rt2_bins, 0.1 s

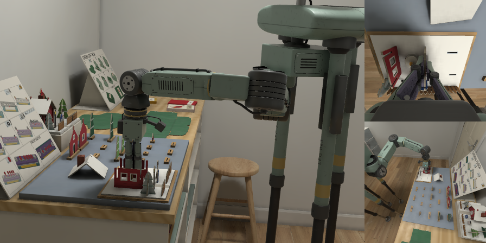R 665 49 65, 0 -3 -100, -38 -93 3, 3. Base. Camera 958 1400 516, -30 -93 -22, -96 29 5

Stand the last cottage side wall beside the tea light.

0 128 127 127 128 128 128 255 128 128 128
